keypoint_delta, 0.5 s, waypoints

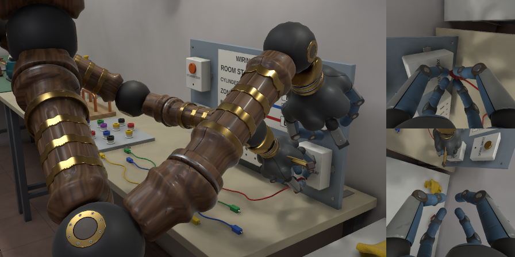R 279 287 901, 45 66 60, 85 -53 -6, 37, tips 0 -28 179, 28 0 178, 0 28 178, -28 0 178. L 298 534 1216, 57 65 50, 11 54 -84, 20, tips 0 22 177, 18 0 177, 0 -18 177, -21 -1 178. Base. Camera 632, 0 30 95, 100 1 0

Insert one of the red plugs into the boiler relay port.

R500500500496502501503498500i500500500m500500500r500500500 L505500504500498504501503497t500499500i500500500m500500500r503502499 B500500500
